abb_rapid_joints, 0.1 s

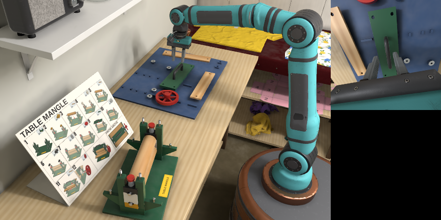R joints 18 8 95 3 77 71, 709 -198 132, 1 5 -100, 100 0 1, 37. Base. Camera 299 1205 934, 25 -75 -61, -94 -33 1
MoveAbsJ [18.0,8.5,94.9,3.2,77.0,71.4], vmax, fine, tool0;
g_MoveTo 36.7;
Set_base [0.0,0.0,0.0];

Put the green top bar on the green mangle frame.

MoveAbsJ [19.9,9.7,95.2,3.3,75.4,73.0], vmax, fine, tool0;
Set_base [-0.1,-0.1,0.0];
